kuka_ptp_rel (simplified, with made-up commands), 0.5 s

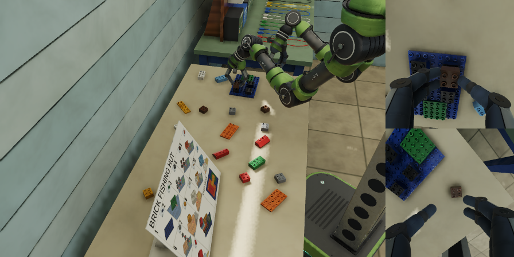R joints -7 18 104 40 -106 122, 553 -99 862, 0 0 -100, -15 -99 0, 45, tips 0 -32 146, 12 31 146, -12 31 146. L joints -18 27 79 -27 -81 -133, 651 77 798, -5 -3 -100, 86 50 -5, 26, tips 0 21 144, 12 -22 146, -12 -22 146. Torso joints 540. Base. Camera -234 1116 1724, 57 -47 -67, -66 -75 -4

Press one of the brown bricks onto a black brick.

L: PTP_REL {A1 0.09, A2 -0.14, A3 0.08, A4 0.04, A5 0.09, A6 -0.05}
L: GRIP(10.9)
